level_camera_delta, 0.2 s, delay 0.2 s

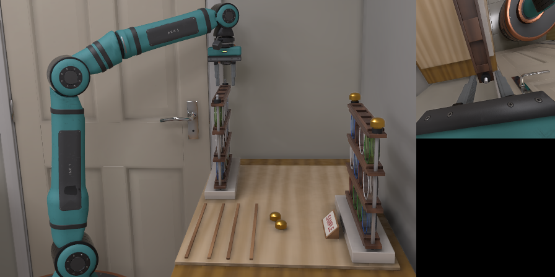R 51 249 1870, 0 100 0, -100 0 10, 42. Camera 560, -1 23 97, 100 3 0

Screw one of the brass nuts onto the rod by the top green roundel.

R501484498
